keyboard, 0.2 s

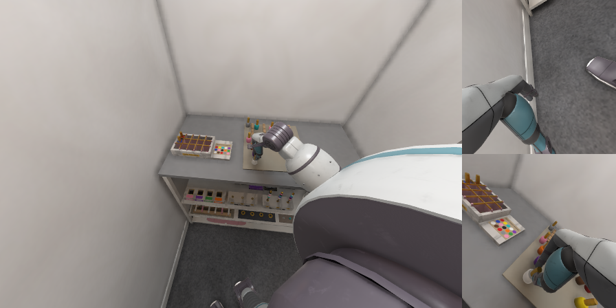R 131 598 525, 0 100 0, -13 0 99, 2, tips 21 40 153, 24 70 155, 8 55 87. L -334 1268 -234, 4 84 -54, 37 -51 -78, 119, tips 22 14 152, 30 -130 154, 6 -130 154. Base. Head -32 49. Camera 1540, 0 75 66, 100 0 0

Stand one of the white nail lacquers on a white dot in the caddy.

R> a29 r14 w7 q2 x2 middle 0 0 -2
